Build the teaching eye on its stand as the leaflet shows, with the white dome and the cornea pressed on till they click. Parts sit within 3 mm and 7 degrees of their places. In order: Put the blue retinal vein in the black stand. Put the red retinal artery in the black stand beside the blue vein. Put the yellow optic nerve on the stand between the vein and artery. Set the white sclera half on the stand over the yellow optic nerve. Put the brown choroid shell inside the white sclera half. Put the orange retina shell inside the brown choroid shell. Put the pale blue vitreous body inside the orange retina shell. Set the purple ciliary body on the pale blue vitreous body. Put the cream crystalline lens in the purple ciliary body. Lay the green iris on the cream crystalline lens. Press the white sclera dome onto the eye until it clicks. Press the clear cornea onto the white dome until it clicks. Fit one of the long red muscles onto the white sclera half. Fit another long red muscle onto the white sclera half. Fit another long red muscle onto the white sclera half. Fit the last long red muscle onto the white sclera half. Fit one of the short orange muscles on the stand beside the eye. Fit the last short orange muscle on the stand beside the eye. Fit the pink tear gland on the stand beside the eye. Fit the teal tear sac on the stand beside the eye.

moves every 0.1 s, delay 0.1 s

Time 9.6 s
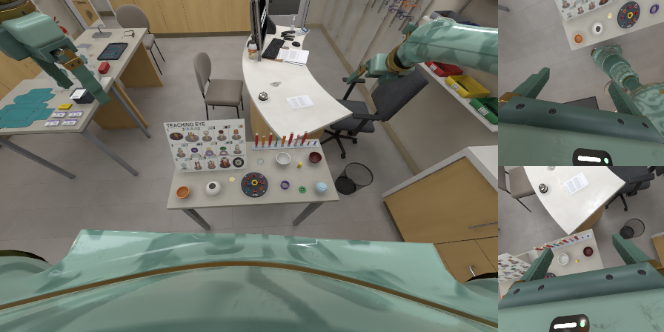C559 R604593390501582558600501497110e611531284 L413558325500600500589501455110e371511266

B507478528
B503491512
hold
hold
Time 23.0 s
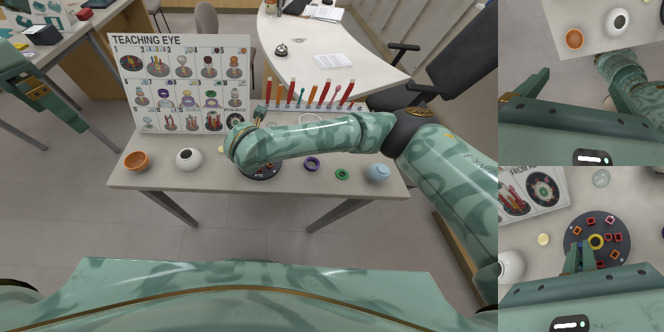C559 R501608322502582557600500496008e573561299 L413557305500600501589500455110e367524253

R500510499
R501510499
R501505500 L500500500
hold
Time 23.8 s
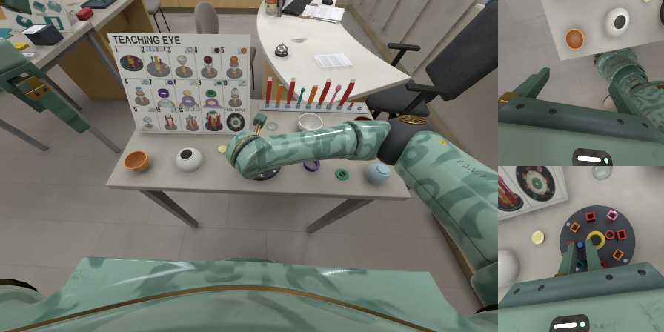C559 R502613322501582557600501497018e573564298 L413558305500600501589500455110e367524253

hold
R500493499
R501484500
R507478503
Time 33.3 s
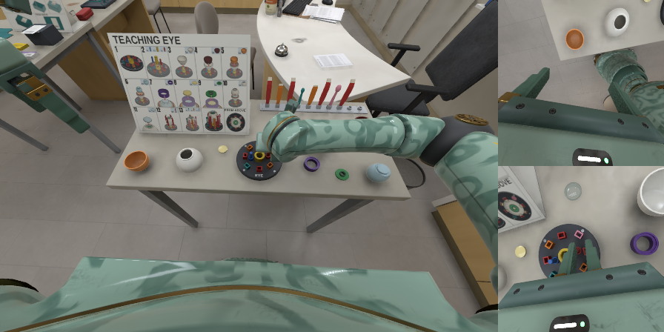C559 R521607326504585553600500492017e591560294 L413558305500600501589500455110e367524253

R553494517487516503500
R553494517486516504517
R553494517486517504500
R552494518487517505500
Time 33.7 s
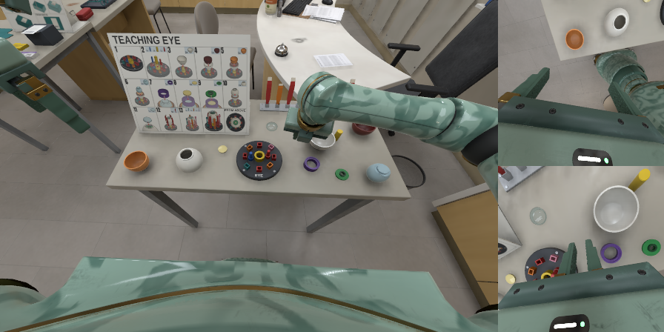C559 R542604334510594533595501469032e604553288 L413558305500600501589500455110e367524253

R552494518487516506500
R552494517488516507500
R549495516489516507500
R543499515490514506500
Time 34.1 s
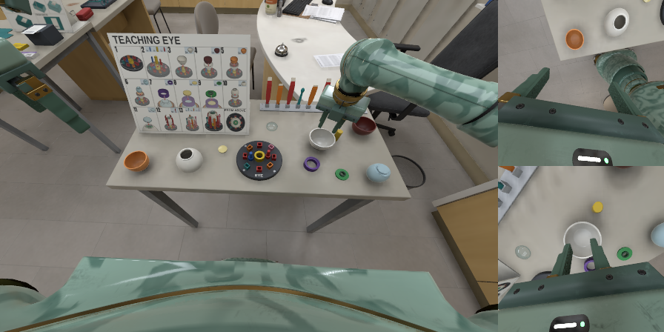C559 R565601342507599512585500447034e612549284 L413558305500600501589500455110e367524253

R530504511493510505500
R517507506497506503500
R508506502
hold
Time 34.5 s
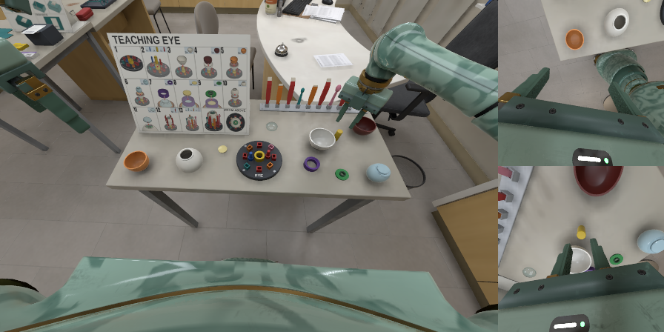C559 R579603347500600500575500434034e613549283 L413558305500600501589500455110e367524253

hold
hold
hold
hold
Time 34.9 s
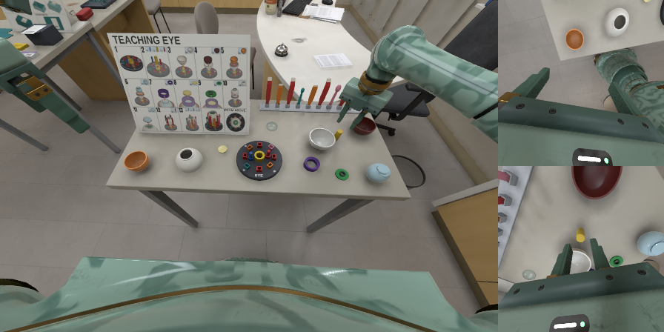C559 R579603348500600500575500434034e613549283 L413558305500600501589500455110e367524253

R499499499
hold
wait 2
R500511500
R500522500499500500500
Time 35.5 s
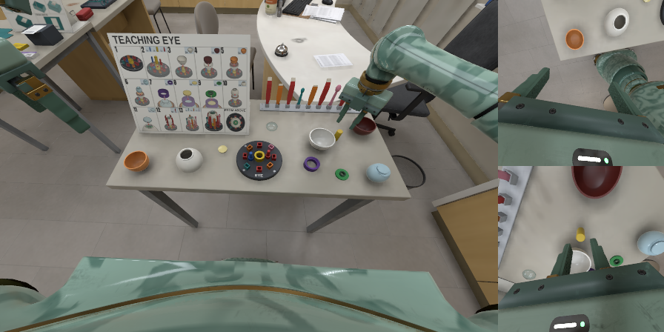C559 R579603347500600500575500434034e613549283 L413558305500600501589500455110e367524253

R501525500
R501520500
R500511500
R499503500501500500466
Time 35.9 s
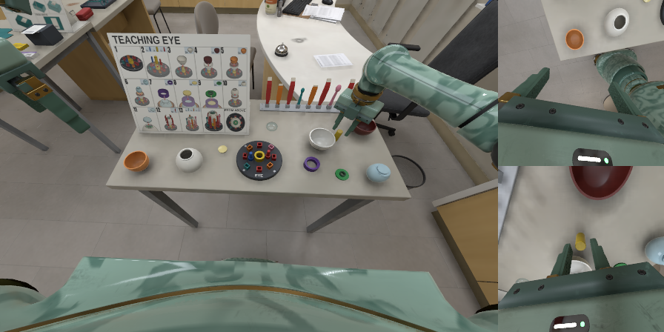C559 R579613348500600499575499434034e612554283 L413558305500600501589500455110e367524253

hold
hold
hold
R500498499
R500490499
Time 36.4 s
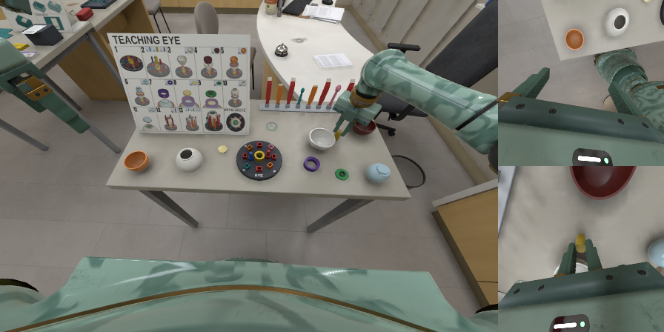C559 R579614348500600500575500434018e611554283 L413558305500600501589500455110e367524253

R500479499
R500467500
R498460499
R490464496
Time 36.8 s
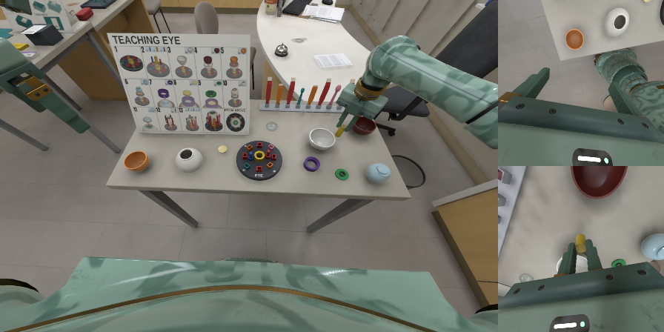C559 R579605348500600500575500434018e612550283 L413558305500600501589500455110e367524253

R480475493
R464487489
R452496485
R446501482
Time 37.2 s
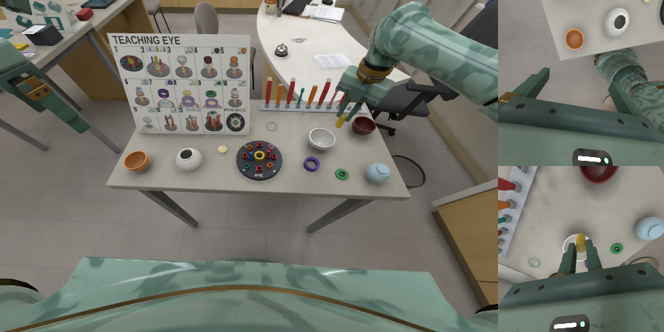C559 R570594345501600500575500433018e611544285 L413558305500600501589501455110e367524253

R445503481
R444504481e478503515
R444504482e474504516
R444504482500500501500
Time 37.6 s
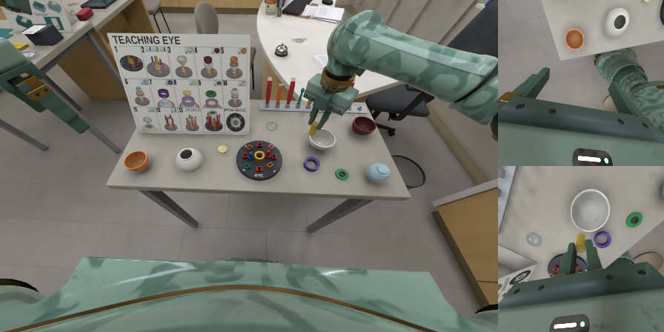C559 R547595337501600500575499433018e603543291 L413558305500600501589501455110e367524253

R445503481
R445503481
R447504482
R457505485
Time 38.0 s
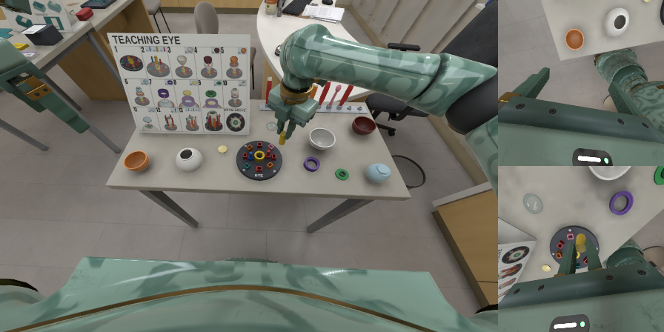C559 R523597328501600500575500433018e588543298 L413558305500600501589501455110e367524253

R469506490e477507506
R484511495
R495514498500500501500
R500509499
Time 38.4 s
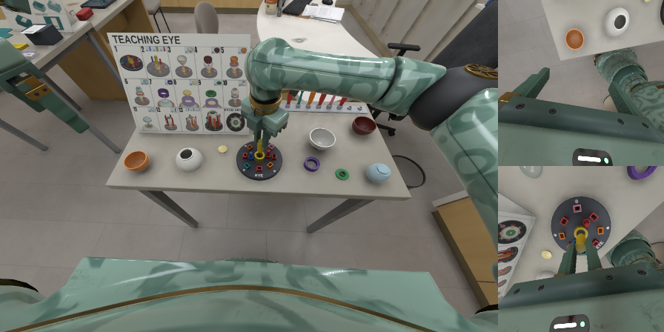C559 R509600324500600500575500433018e578545301 L413557305500600501589501455110e367524253

hold
hold
hold
R501502500
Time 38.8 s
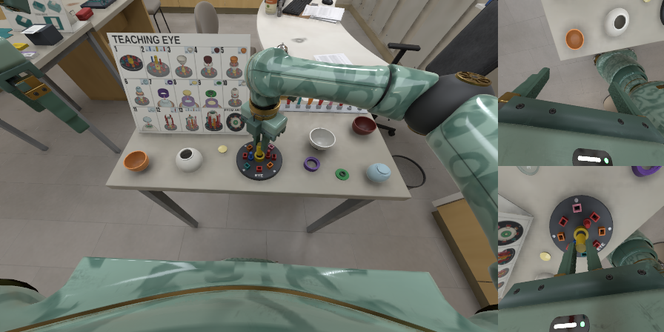C559 R508603323500600500575500433018e578547301 L413557305500600501589500455110e367524253

R502506500
R501511500500500499500
R500514500
R500514499
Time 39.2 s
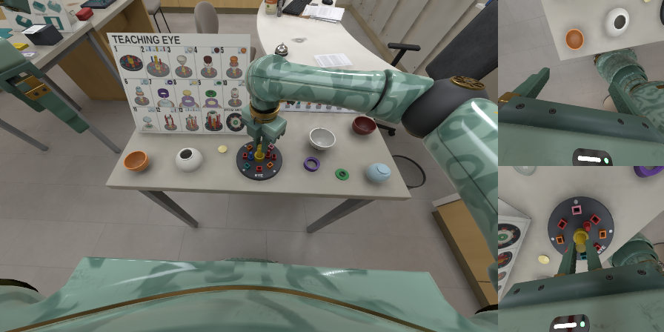C559 R509605324500600500575500433018e578548301 L413557305500600501589500455110e367524253

R501511500
R500506500
hold
hold
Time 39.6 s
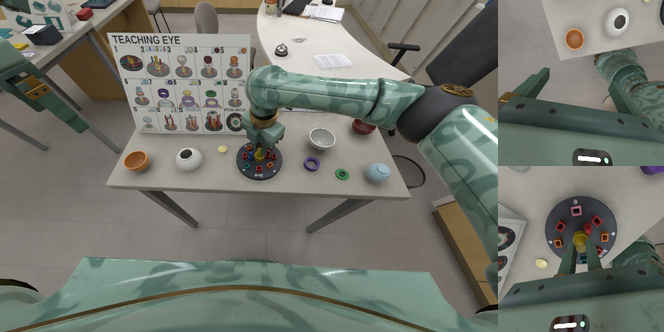C559 R509610324500600500575500433018e577551301 L413557305500600501589501455110e367524253

hold
R501502500500500500512
hold
hold
hold
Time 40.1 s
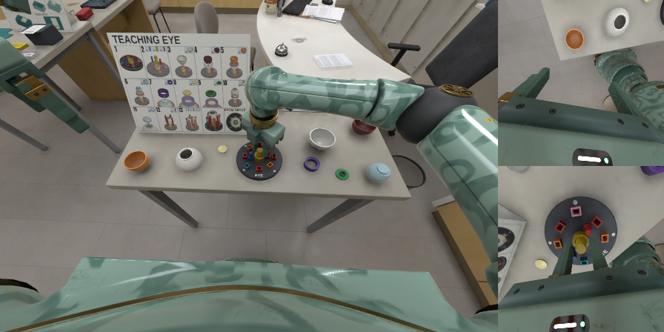C559 R509611324501600500575499433030e577551300 L413557305500600501589500455110e367524253

R500495499
R500488499
R506484502500498500500
R517484505500495500500
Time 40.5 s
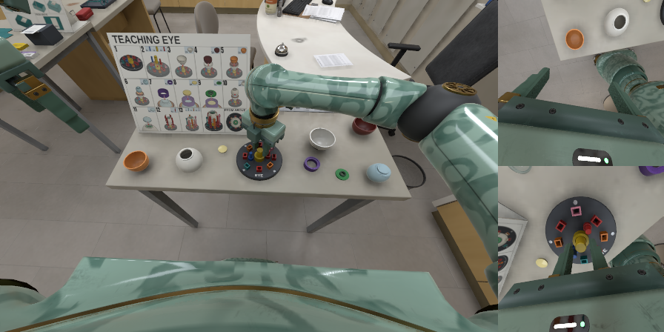C559 R509608324501600500575500433030e578550301 L413557305500600501589500455110e367524253

R531487508500491500500
R544491512500488500500e533501489
R552494515500486500500e537505485
R554496515500485500500e536505483
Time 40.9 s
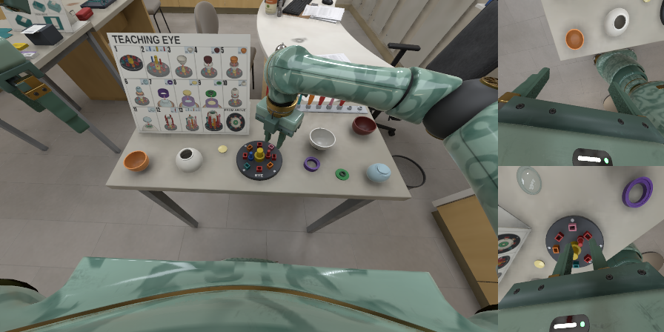C559 R521603328500600500582500443030e588548298 L413558305500600501589500455110e367524253

R554496515500485500540e532503483
R554496515500485499540e529502483
R552497515500486499540e525503484
R549499514500486499530
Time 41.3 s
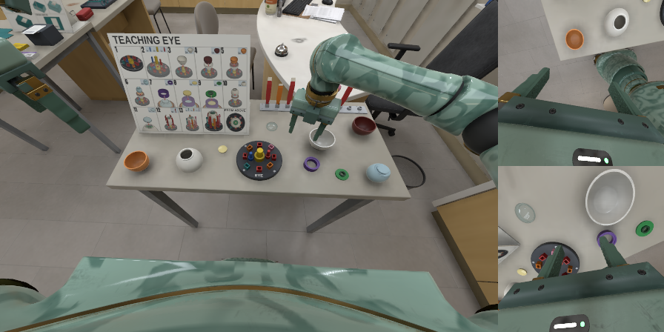C559 R545601335500600500593500463070e602550291 L413558305500600501589500455110e367524253

R540503511500489499500
R525507507500493499500
R512508503
R504504501500499500500
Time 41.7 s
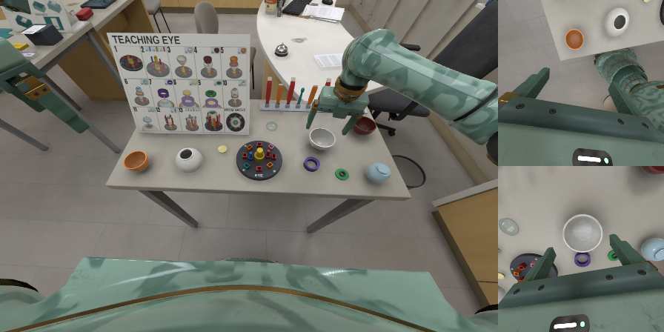C559 R561602340500600500598500479100e609551285 L413557305500600501589500455110e367524253

R501500500
hold
hold
R499511499
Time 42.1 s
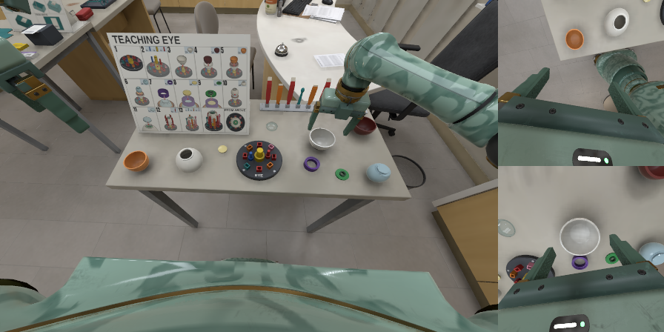C559 R563604340500600500598500480100e610552285 L413557305500600501589500455110e367524253

R498521499
R498524500
R499520500
R500512499
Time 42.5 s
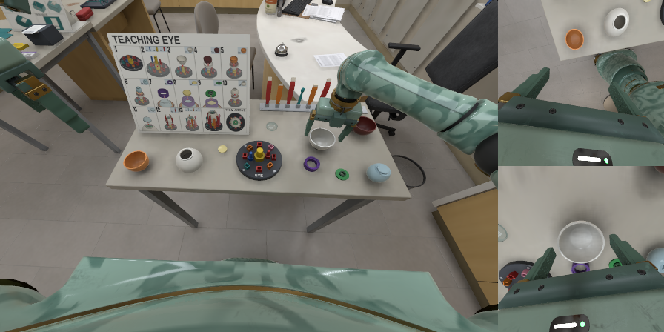C559 R562611340500600500598500480100e609556285 L413557305500600501589500455110e367524253

R500504499501500500481
hold
R501499500
hold
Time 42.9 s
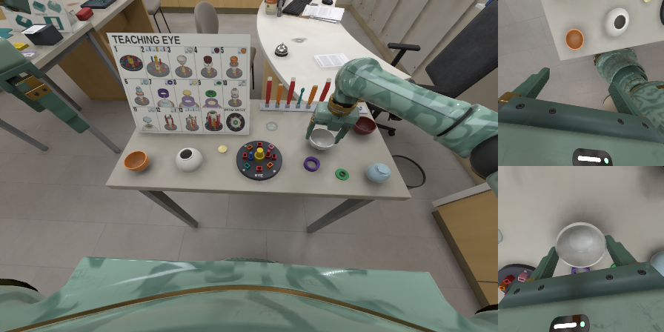C559 R562614340500600500598500480085e609558284 L413557305500600501589500455110e367524253

R500498500
R499492499500500500496
R495485498
R482480494
R467479490
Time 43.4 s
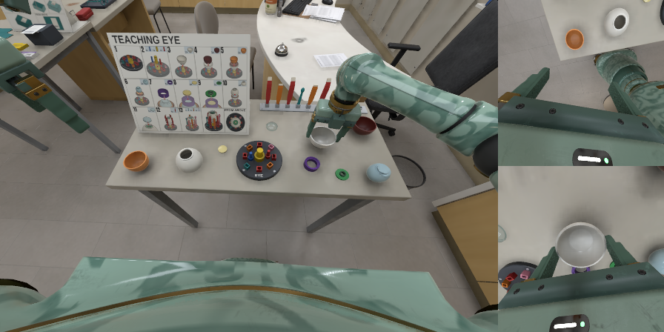C559 R561611340500600500598500480085e609556285 L413557305500600501589500455110e367524253

R456480487
R449482485
R446483484e472491519
R446483483e468490519
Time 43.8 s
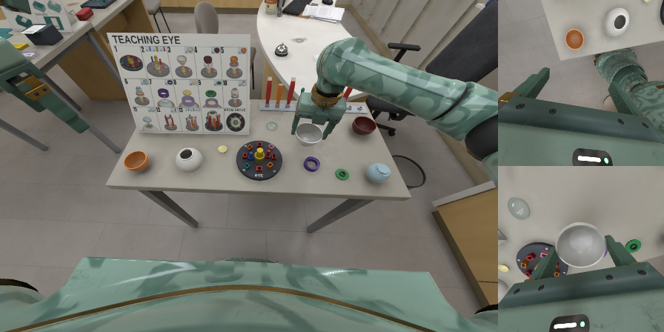C559 R544603335501600500598499480085e602551291 L413557305500600501589501455110e367524253

R446483483e466487518
R447484484e464486516
R453488485e466490513
R461494487
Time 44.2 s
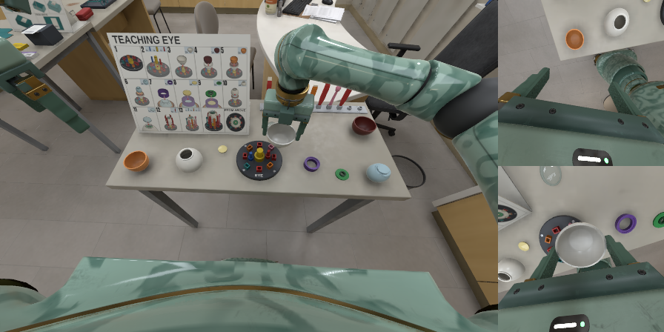C559 R520596327501600500598499480085e587546299 L413558305500600501589501455110e367524253

R475502492
R488507496
R496506498
R500502500
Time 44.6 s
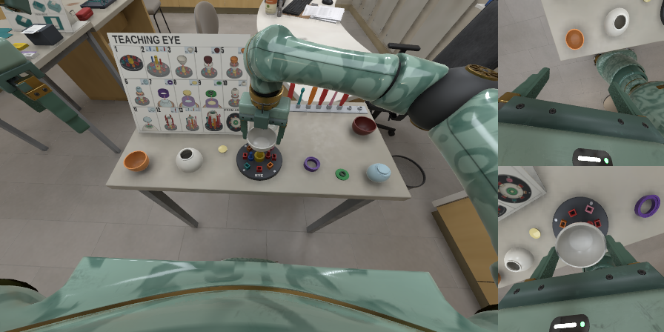C559 R509595324501600500598499480085e578545301 L413558305500600501589500455110e367524253

hold
hold
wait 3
R501500499
hold
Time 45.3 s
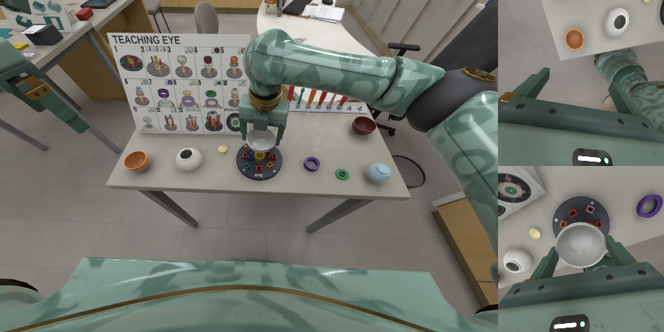C559 R508596324501600500598500480085e577545301 L413558305500600501589500455110e367524253

hold
R500499500
hold
R500501499
R500504499
R500509499
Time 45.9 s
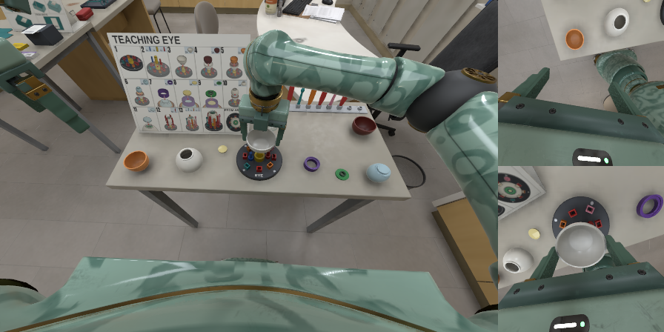C559 R509597323501600500598500480085e578545301 L413558305500600501589500455110e367524253

R500514500
R500512500
R500506499
hold
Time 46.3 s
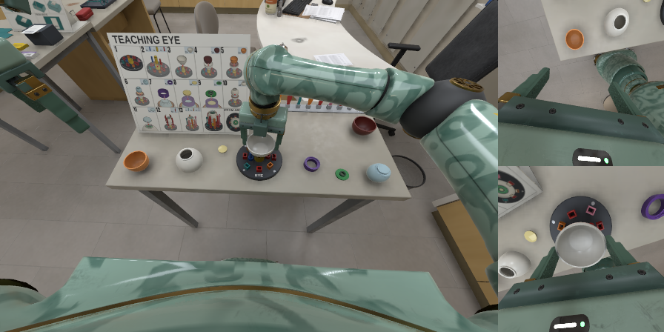C559 R509602323501600500598500480085e577549301 L413558305500600501589500455110e367524253

hold
hold
R500501500500500500511
hold
hold
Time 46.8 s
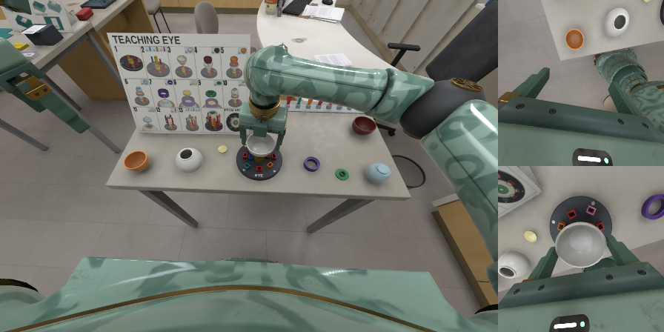C559 R509602323501600501598500480096e577549301 L413558305500600501589500455110e367524253

hold
R500493499
R501484499
R506478502
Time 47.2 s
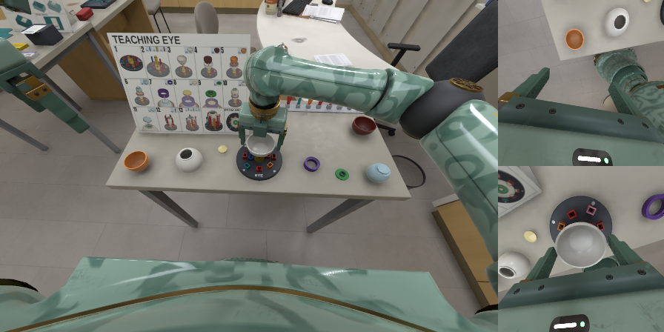C559 R508602323501600500598500480096e577548301 L413558305500600501589500455110e367524253

R516477505
R530483510e523493494
R546493515e533502489
R556501518e539507485
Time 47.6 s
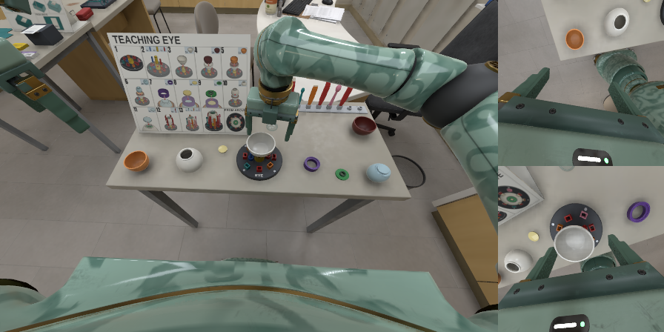C559 R516593326500600501598500480096e583543300 L413558305500600501589500455110e367524253

R559504520e537507484
R559505520e533507483
R559504520e529507482
R559505519500500499496
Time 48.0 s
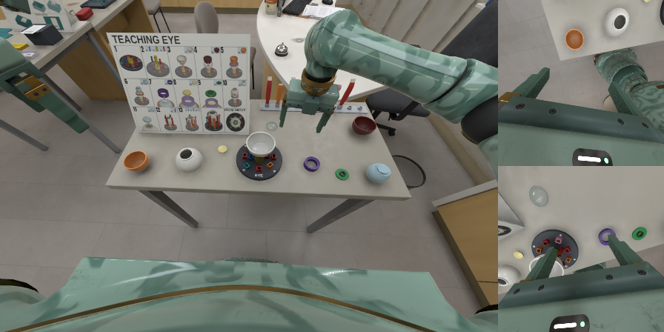C559 R537594334500600500598500480096e599546293 L413557305500600501589500455110e367524253

R559505519
R558505520
R558505520
R559505520
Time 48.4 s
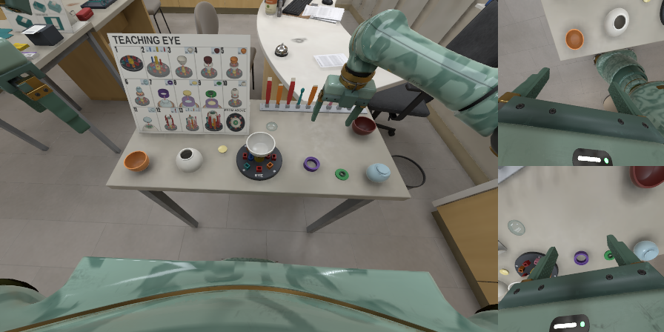C559 R565596344500600500598500480092e609548286 L413558305500600501589500455110e367524253

R559505519500500500500
R558506519
R555507519
R545509516
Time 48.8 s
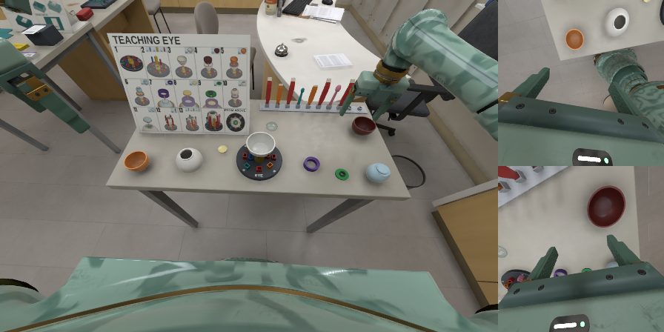C559 R591599353500600499598500480092e612550284 L413558305500600501589500455110e367524253

R530512511
R515511506
R504505502
R500501501
